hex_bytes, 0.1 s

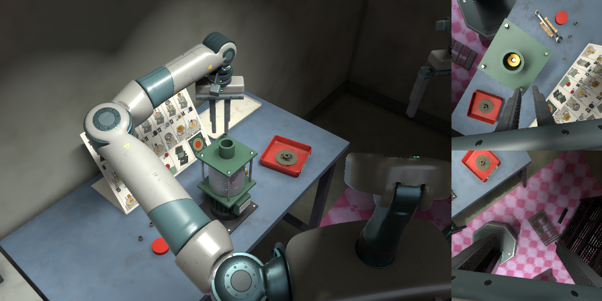R 549 669 854, 0 100 1, 99 0 14, 128. L -16 794 925, 0 100 0, -100 0 -3, 24. Base. Camera 1088, 0 69 72, 100 0 0

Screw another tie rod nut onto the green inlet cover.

8008008008008008000008099378397FA800699CFD800800800
